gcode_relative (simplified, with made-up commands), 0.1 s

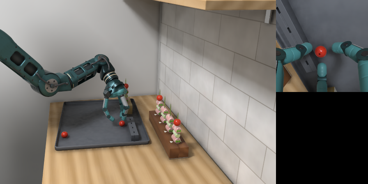R 551 144 52, 11 -21 -97, -49 84 -23, 41, tips 0 -28 153, 25 14 153, -25 14 152. Base. Camera 355 -980 587, 22 91 -35, 97 -24 1

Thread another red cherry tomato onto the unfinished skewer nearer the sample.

G91 G1 X-0.1 Y0.3 Z-7.5 A0.0 B0.0 C0.0 S40.4
